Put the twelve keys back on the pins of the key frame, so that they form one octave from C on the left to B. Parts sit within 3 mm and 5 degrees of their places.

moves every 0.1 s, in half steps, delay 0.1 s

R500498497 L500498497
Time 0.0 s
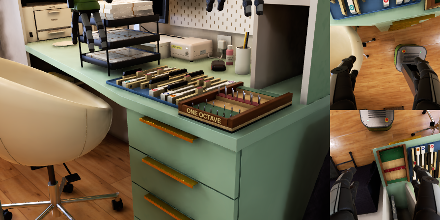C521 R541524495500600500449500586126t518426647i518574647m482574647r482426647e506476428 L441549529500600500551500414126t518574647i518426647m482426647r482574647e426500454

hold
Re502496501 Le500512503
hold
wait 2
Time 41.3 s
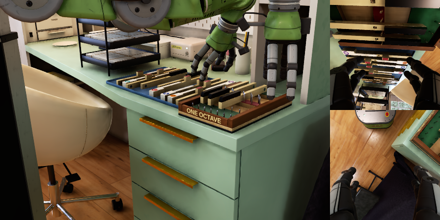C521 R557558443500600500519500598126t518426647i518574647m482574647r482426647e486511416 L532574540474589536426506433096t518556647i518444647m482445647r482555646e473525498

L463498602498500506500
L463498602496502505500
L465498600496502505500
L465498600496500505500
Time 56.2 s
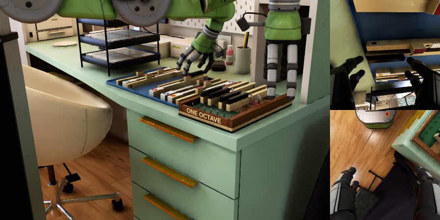C521 R557558443500600500519500598126t518426647i518574647m482574647r482426647e486510416 L523590603462588527426488434098t518557646i518443646m482443646r482557646e491517534

hold
hold
hold
Lt500494500i500506500m500506500r500494500
Lm500511500r500489500
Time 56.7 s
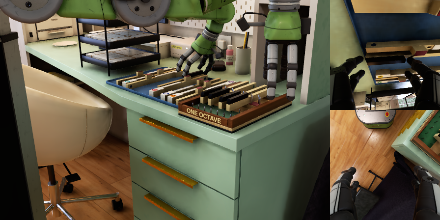C521 R557558443500600500519500598126t518426647i518574647m482574647r482426647e486510416 L523591603462588527425488434098t518557646i518443646m482443646r482557646e492517534

Li500506500m500505500r500494500
Li500506500m500505500r500494500
Li500506500m500503500
Li500507500m500507500r500493500
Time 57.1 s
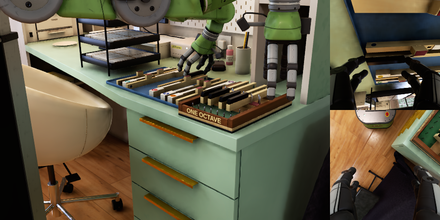C521 R557558443500600500519500598126t518426647i518574647m482574647r482426647e486510416 L523591603462588527425489434086t518552646i518449646m482451646r482548646e491517534

Lt500488501i500519500m500519499r500481499
Lt500477499i500532496m500531495r500469495
L498494499t500475498i500533495m500528494r500472494
L498486499t500484500i500523498m500508499r500492499
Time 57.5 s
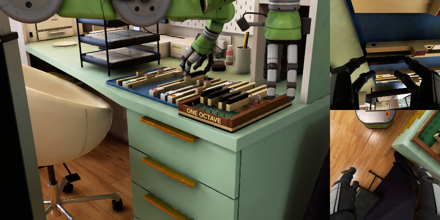C521 R557558443500600500519500598126t518426647i518574647m482574647r482426647e486510416 L523591603462588527425488434083t518551647i518452646m482475644r482524644e492517534

L497472497t500490500i500516499m500490503r500510503
L497456497t500494500i500512500m500482504r500518504
Re503496503 L501438493500506500500t500496501i500508501m500484503r500516503e495502491
L511420483500516500500t500498500i500505500m500487501r500513501e491504480
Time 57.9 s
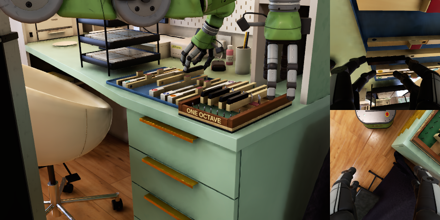C521 R557558443500600500519500598126t518426647i518574647m482574647r482426647e486510416 L523585603463589528425489435084t518552647i518452646m482469646r482530646e491517533

L523422462498532499500t500499500i500503500m500491500r500509500e488512464
L542436439495548496500t500499500i500502500m500493500r500507500
L553462417491558495500t500499500m500494500r500506500
L555478408488562496500t500500501i500501500
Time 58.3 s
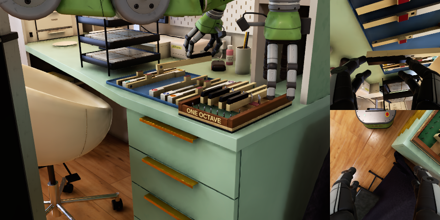C521 R557558443500600500519500598126t518426647i518574647m482574647r482426647e486509416 L530571594474590535410490458086t518553647i518451647m482458647r482542646e487520525

L553490404484566495500t500496500i500504500m500501500r500499500
L550496404481566495500t500493500i500511500m500508500r500492500
L544500405480566496500t500484499i500521498m500518498r500483498
L539500405478566498500t500496500i500499500m500496500r500504500
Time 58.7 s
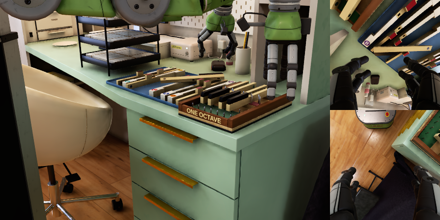C521 R557558443500600500519500598126t518426647i518574647m482574647r482426647e486509416 L542569574493594533400492504074t518548647i518458647m482460647r482539646e482524514

L534500404479566501500t500501500
L526500415483560502500r500512501
L512500450489534501500
L503500484
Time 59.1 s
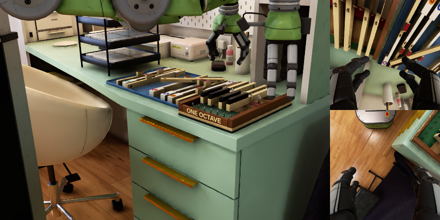C521 R557558443500600500519500598126t518426647i518574647m482574647r482426647e486509416 L549569556505598521412494547074t518546647i518455647m482455647r482545647e479526508

hold
L498500499500500500500
hold
L497498497
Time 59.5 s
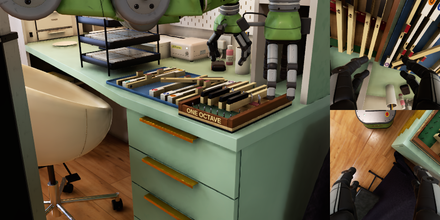C521 R557558443500600500519500598126t518426647i518574647m482574647r482426647e486509416 L549569555505598520413495548075t518546647i518454647m482454647r482546647e479526508

L496496499500498500500t500495500i500506500m500506500r500495500
L490498502500494500500t500489500i500511500m500511500r500489500
L484500507498484499500t500488500i500512500m500512500r500488500
L474502513497474500500t500488500i500512500m500512500r500488500
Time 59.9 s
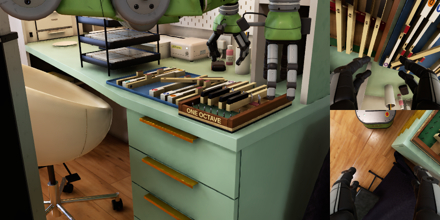C521 R557558443500600500519500598126t518426647i518574647m482574647r482426647e486509416 L548569556504598520411495545061t518538647i518461647m482461647r482539647e479526508

L465502518497462500500t500489500i500512500m500512500r500488500
L457502521496450499500t500494499i500508499m500509499r500491499
L451502525493440499500t500498500i500501500m500501500r500498500
L449502528493434499500t500498500i500502500m500502500r500497500
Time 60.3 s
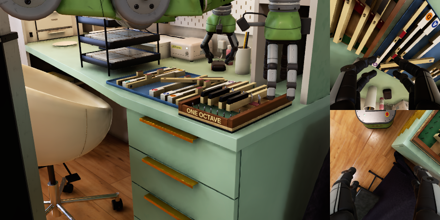C521 R557558443500600500519500598126t518426647i518574647m482574647r482426647e486509416 L541570560499599517401496516037t518527646i518473646m482474646r482526646e477525509

L449504528494432498500t500490497i500514496m500513496r500486496
L449504528494432498500t500498500i500502500m500502500r500498500
L450502526495432496500
L450504524495432496500
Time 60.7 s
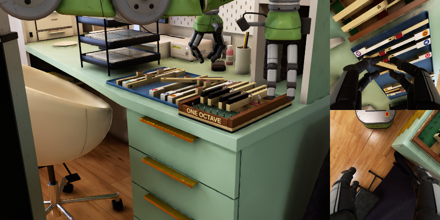C521 R557558443500600500519500598126t518426647i518574647m482574647r482426647e486509416 L530571566494599510406497467027t518522646i518479645m482479645r482520645e474522512

L450504524495432496500
L450504526497432495500t500501500
L449502528497432495500r500501500e481498510
L447504527499430494500
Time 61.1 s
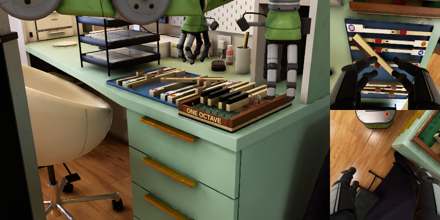C521 R557558443500600500519500598126t518426647i518574647m482574647r482426647e486509416 L520572571494600504433499426034t518525647i518475646m482475646r482524647e470520514

L446508525499432494500
L447510527499436494500
L453514523499444494500
L462516518501456496500
